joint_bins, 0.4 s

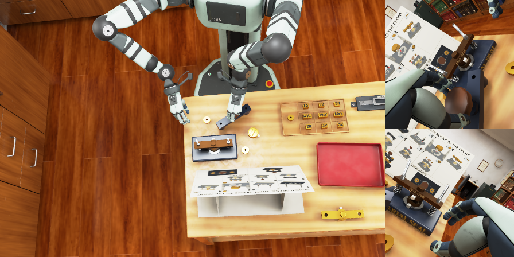R joints 102 45 28 126 -26 40 -68, 461 -106 99, 22 40 -89, 93 20 31, 38, tips 12 14 104, 20 65 105, 5 65 105, -8 34 56. L joints 121 3 44 132 55 34 30, 411 78 117, 1 0 -100, -100 1 -1, 42, tips 12 -11 105, 20 -66 106, 5 -66 105, -8 -36 46. Torso joints 829. Base. Camera 974 224 1637, -29 -18 -94, -23 97 -11

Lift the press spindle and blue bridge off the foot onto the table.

128 128 128 128 127 128 128 120 128 128 128 128 128 128 128 128 128 128 128 128 127 127 127 129 129 129 130 87 128 128 128 128 128 128 128 128 128 128 128 128 128 128 128 128
